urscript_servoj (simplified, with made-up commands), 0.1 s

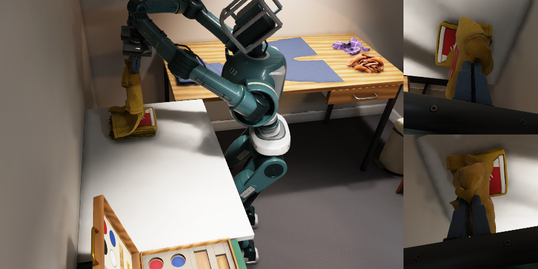R joints 123 21 -104 69 114 -92 -57, 547 -112 351, 15 4 -99, -96 -23 -16, 6. L joints 124 7 -103 65 117 -95 -21, 514 19 350, 13 5 -99, 96 23 13, 2. Torso joints 362. Base. Camera 251 1356 1100, -1 -78 -63, -100 -2 4
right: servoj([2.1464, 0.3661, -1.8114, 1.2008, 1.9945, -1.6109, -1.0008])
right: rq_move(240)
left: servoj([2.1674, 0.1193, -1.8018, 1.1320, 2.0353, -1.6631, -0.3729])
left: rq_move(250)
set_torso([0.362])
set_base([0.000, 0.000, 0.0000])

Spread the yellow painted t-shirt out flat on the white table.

right: servoj([2.1402, 0.3716, -1.8112, 1.2144, 1.9883, -1.6026, -0.9941])
right: rq_move(242)
left: servoj([2.1625, 0.1240, -1.8057, 1.1470, 2.0319, -1.6520, -0.3654])
left: rq_move(247)
set_torso([0.386])
set_base([0.000, 0.000, -0.0002])
